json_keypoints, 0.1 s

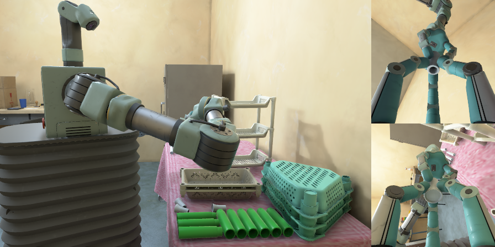R 498 -16 294, 33 91 -26, -34 -14 -93, 14, tips 0 -14 145, 13 7 146, -13 7 146. L 507 12 285, -35 -90 26, 16 -34 -93, 16, tips 0 16 146, 14 -8 146, -15 -8 146. Base. Camera -30 -961 459, 43 88 -17, 90 -44 1
{"right": {"points": [458.1, -125.0, 325.0, 503.6, -13.8, 309.4, 492.2, -18.5, 278.2], "thumb": [0.0, -14.4, 145.2], "index": [13.1, 7.4, 145.8], "middle": [-13.0, 7.3, 145.7]}, "left": {"points": [549.5, 119.9, 253.6, 510.4, 6.0, 268.4, 504.4, 18.3, 302.3], "thumb": [0.0, 16.4, 146.1], "index": [13.5, -7.7, 145.8], "middle": [-14.6, -8.4, 146.5]}, "base": [0.0, 0.0, 0.000]}

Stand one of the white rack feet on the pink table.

{"right": {"points": [458.3, -125.3, 325.1, 501.5, -15.0, 303.3, 494.7, -17.9, 284.5], "thumb": [0.0, -15.4, 145.2], "index": [12.1, 7.4, 145.8], "middle": [-12.0, 7.3, 145.6]}, "left": {"points": [549.6, 120.1, 253.4, 509.2, 8.9, 275.8, 505.9, 15.6, 294.4], "thumb": [0.0, 8.6, 142.9], "index": [4.8, -3.3, 141.6], "middle": [-4.9, -2.2, 141.0]}, "base": [0.0, -0.1, 0.000]}
